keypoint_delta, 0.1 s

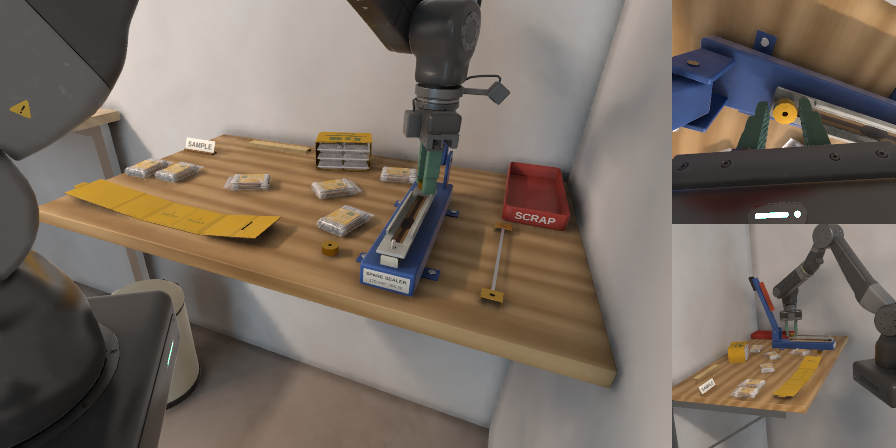R 152 239 593, -1 100 0, 2 0 -100, 32. Base. Camera 309, 0 47 88, 100 -1 0

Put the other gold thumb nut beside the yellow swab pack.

R499500500503500468501500531 B500500500
